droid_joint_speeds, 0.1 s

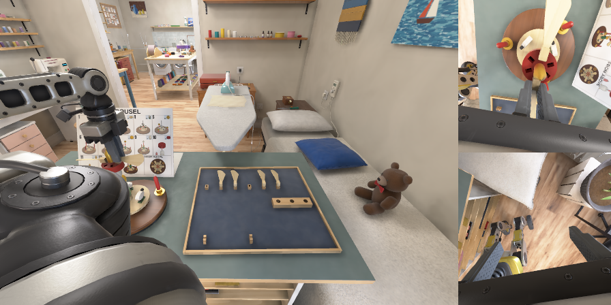R joints 161 65 -120 108 128 -115 44, 300 -320 454, 0 0 -100, 0 -100 0, 110. L joints 75 129 -79 101 100 -89 -71, 126 612 233, -2 -2 -100, 69 72 -2, 11. Torso joints 416. Base. Head 50 34. Camera 97 68 538, 53 63 -56, 77 -64 0

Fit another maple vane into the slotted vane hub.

[0.00, 0.00, 0.00, 0.00, 0.00, 0.00, 0.00, 0.00, 0.01, -0.01, -0.07, 0.02, -0.02, 0.06, 0.02, 1.00, 0.000, 0.000, 0.000, 0.00, 0.00, 0.00]
